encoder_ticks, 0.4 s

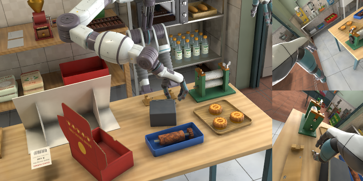R joints 93 52 -88 98 92 -43 -27, 707 -158 59, 0 0 -100, 40 91 0, 32, tips 21 32 153, 30 84 155, 6 84 154. L joints 20 73 17 132 65 -82 36, 546 422 300, 0 0 -100, -100 0 0, 119, tips 21 14 152, 30 -130 154, 6 -130 154. Torso joints 482. Base. Camera 2026 -712 959, -83 23 -51, 31 95 -9
3108,2640,1042,3167,3094,1553,1743,32,21,32,153,30,84,155,6,84,154,2280,2878,2244,3554,2782,1110,2456,119,21,14,152,30,-130,154,6,-130,154,482,0,0,2048

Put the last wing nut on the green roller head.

3096,2632,1035,3159,3065,1569,1769,26,21,37,153,30,81,154,6,83,154,2280,2878,2244,3553,2782,1110,2455,119,21,14,152,30,-130,154,6,-130,154,482,0,0,2048
